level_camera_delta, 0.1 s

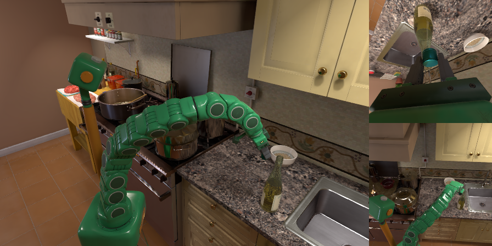R 356 600 845, 49 87 8, -14 -1 99, 34. Camera 928, 0 47 88, 100 1 0

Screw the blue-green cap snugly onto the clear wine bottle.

R515473484499481499466
